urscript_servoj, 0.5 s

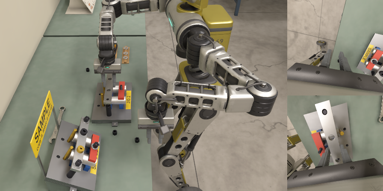R joints 85 4 -93 91 -95 87 3, 383 60 115, 0 0 -100, 99 -10 0, 32. L joints 87 112 -85 127 92 -91 -81, 240 450 173, 0 0 -100, 100 -10 0, 26. Torso joints 434. Base. Camera 355 1099 924, -9 -76 -65, -99 12 0
servoj([1.4831, 0.0774, -1.6190, 1.5896, -1.6637, 1.5213, 0.0488]) # right
rq_move(181) # right
servoj([1.5253, 1.9597, -1.4870, 2.2203, 1.6082, -1.5908, -1.4081]) # left
rq_move(195) # left
set_torso([0.434])
set_base([0.000, 0.000, 0.0000])

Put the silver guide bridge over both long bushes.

servoj([1.4480, 0.0758, -1.6497, 1.5783, -1.6973, 1.4878, 0.0451]) # right
rq_move(205) # right
servoj([1.5252, 1.9607, -1.4875, 2.2213, 1.6079, -1.5902, -1.4082]) # left
set_base([0.000, 0.000, 0.0001])
